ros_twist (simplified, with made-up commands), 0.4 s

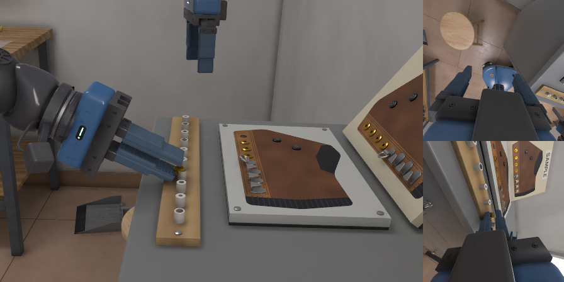R 443 -180 15, 88 -23 -40, 39 -10 91, 13. L 566 203 49, 0 0 -100, 0 -100 0, 94. Base. Camera 350 -703 266, 25 89 -38, 97 -24 5

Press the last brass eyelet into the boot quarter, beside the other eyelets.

right_twist: {linear: {x: 0.003, y: -0.001, z: 0.006}, angular: {x: 0.00, y: 0.00, z: 0.00}}
right_gripper: {position: 0.000}
left_twist: {linear: {x: 0.000, y: 0.000, z: 0.000}, angular: {x: 0.00, y: 0.00, z: 0.00}}
left_gripper: {position: 0.094}
cmd_vel: {linear: {x: 0.000, y: 0.000}, angular: {z: 0.000}}
